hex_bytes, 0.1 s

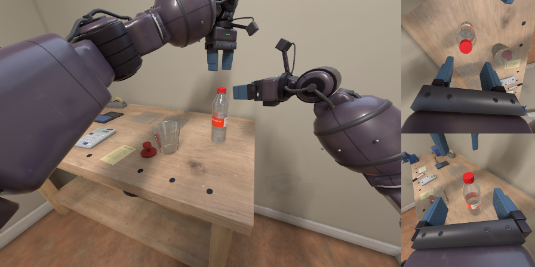R 147 98 444, -65 22 73, 75 0 67, 94. L 67 37 526, 2 100 -3, -78 0 -62, 56. Camera 338, 0 50 87, 100 0 0

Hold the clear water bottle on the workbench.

7F68008058008008000007FF801800800800800677
